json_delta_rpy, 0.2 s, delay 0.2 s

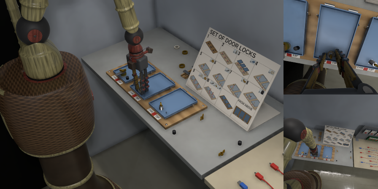R 435 11 866, 0 0 -100, 47 -88 0, 37. Base. Camera 86 -1443 1959, 19 77 -61, 95 -31 -10

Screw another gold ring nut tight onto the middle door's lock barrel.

{"arm": {"position": {"x": 15.8, "y": 12.6, "z": 28.1}, "rotation": {"roll": 0.0, "pitch": 0.0, "yaw": 2.4}, "grip": 0.34}}
